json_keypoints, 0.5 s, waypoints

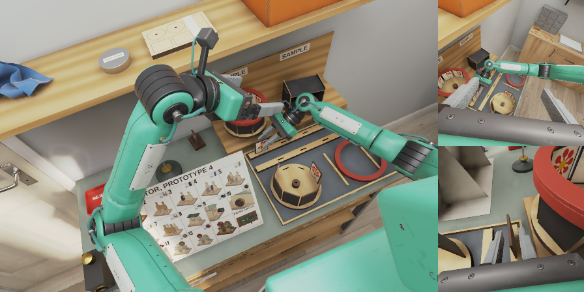R 649 -84 85, -3 83 -56, 100 3 0, 26. L 471 24 554, 20 -81 -56, -95 -30 9, 110. Base. Camera 112 181 958, 56 -10 -82, -35 -93 -13
{"right": {"points": [652.2, -182.9, 152.0, 625.7, -84.4, 84.7, 671.8, -82.9, 84.6]}, "left": {"points": [446.8, 120.9, 621.2, 409.8, 4.5, 560.3, 533.0, 44.1, 548.5]}, "base": [0.0, 0.0, 0.000]}

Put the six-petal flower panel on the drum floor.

{"right": {"points": [651.7, -182.9, 151.0, 638.3, -84.1, 83.5, 658.4, -83.5, 83.4]}, "left": {"points": [446.5, 121.1, 621.3, 409.6, 4.8, 560.3, 532.9, 44.4, 548.6]}, "base": [-0.1, -0.5, 0.000]}
